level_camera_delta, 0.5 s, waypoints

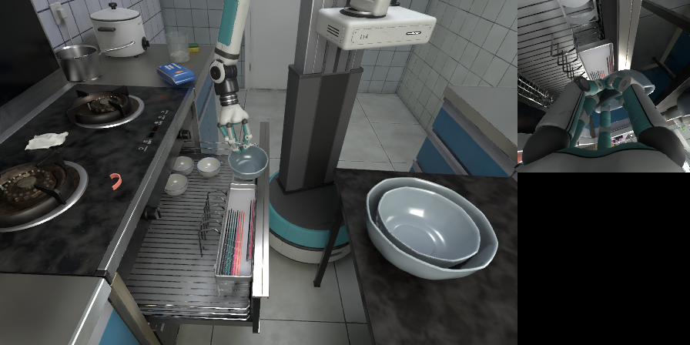R -55 567 777, 19 91 -36, 36 -41 -84, 15, tips 0 -8 146, 11 -2 147, 10 17 147, -8 17 148, -9 -1 151. Camera 906, 2 66 75, 100 -2 0

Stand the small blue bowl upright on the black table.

R561474447496459496485t500503498i497503498m498494497r501492497l505506496
